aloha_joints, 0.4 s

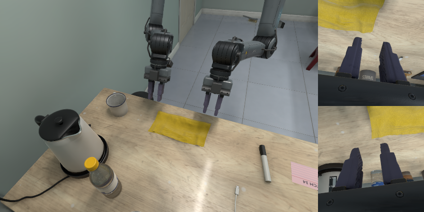R joints 17 6 -32 102 19 -89 12, 555 -92 918, 47 1 -88, -3 100 0, 30. L joints 13 7 -25 106 14 -89 14, 550 136 917, 47 1 -88, -2 100 0, 30. Torso joints 461. Base. Camera 998 156 1418, -59 -31 -74, -40 92 -7
[0.228, 0.129, -0.441, 1.842, 0.236, -1.559, 0.242, 0.32, 0.292, 0.108, -0.561, 1.782, 0.329, -1.550, 0.216, 0.32, 0.461, 0.000, 0.000, 0.000]

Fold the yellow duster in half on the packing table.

done
